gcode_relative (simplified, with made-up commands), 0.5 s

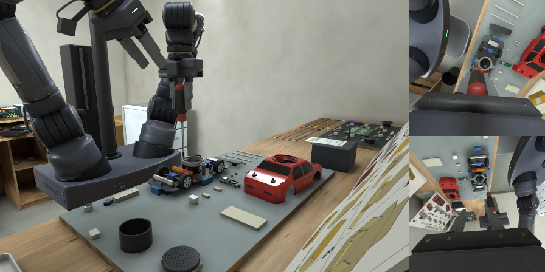R 425 -136 323, 1 67 -74, -100 1 0, 48. L 366 7 215, 0 0 -100, 96 28 0, 29. Base. Camera 882 -495 298, -64 74 -23, 76 65 -1

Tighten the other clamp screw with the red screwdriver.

T2 G91 G1 X0.7 Y1.0 Z-0.1 A0.0 B-0.1 C-59.5 S0.0
